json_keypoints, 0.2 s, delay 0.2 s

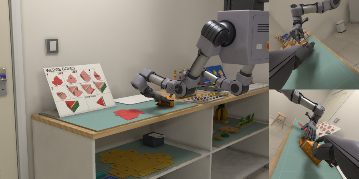R 535 -114 849, 13 35 -93, 33 87 37, 0, tips 33 78 95, 26 110 121, 5 40 64, -11 37 59, -27 36 54. L 515 92 811, -13 -13 -98, 0 99 -13, 29, tips 56 -104 74, 30 -143 97, 5 -153 102, -20 -145 97, -44 -122 86. Base. Camera -944 1649 1297, 72 -67 -17, -68 -73 0
{"right": {"points": [518.9, -155.8, 960.4, 531.2, -122.3, 845.3, 537.9, -105.0, 852.8], "thumb": [33.0, 77.9, 94.8], "index": [26.5, 110.2, 121.1], "middle": [5.0, 40.5, 64.2], "ring": [-11.2, 37.0, 59.0], "little": [-26.8, 36.0, 54.5]}, "left": {"points": [530.1, 107.9, 929.2, 514.5, 116.8, 808.0, 514.6, 67.8, 814.5], "thumb": [55.8, -103.7, 74.4], "index": [30.3, -143.1, 97.1], "middle": [5.0, -153.1, 102.2], "ring": [-20.1, -145.1, 97.3], "little": [-44.2, -121.8, 85.7]}, "base": [0.0, 0.0, 0.000]}

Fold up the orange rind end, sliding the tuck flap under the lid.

{"right": {"points": [519.0, -155.2, 943.2, 531.7, -121.8, 828.2, 538.4, -104.5, 835.7], "thumb": [33.0, 77.6, 94.9], "index": [26.3, 109.6, 121.5], "middle": [5.0, 40.3, 64.8], "ring": [-11.0, 37.1, 58.9], "little": [-26.7, 35.8, 54.6]}, "left": {"points": [536.7, 86.3, 921.5, 520.2, 96.0, 800.5, 520.3, 47.0, 806.7], "thumb": [55.7, -103.7, 74.3], "index": [29.7, -142.6, 97.4], "middle": [5.0, -152.7, 102.7], "ring": [-20.0, -145.1, 97.3], "little": [-44.1, -122.2, 85.2]}}
